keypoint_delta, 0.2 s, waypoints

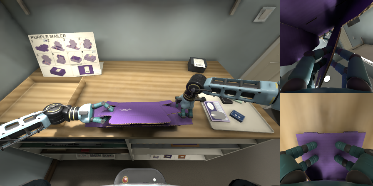R 240 514 311, 0 100 1, 1 1 -100, 37, tips 19 -27 111, 19 26 111, -19 26 111, -19 -27 111. L -132 415 242, 97 21 14, -2 -48 87, 0, tips 16 21 130, 19 8 125, -19 -3 127, -19 10 126. Base. Head 0 49. Camera 511, 0 75 66, 100 0 0

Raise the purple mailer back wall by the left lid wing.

R500510501501500503500500493t500497502i500505503m500507503r500497502 L500475536500515490500505486t502472486i500524477m500532475r500472481 B500501500 E500499
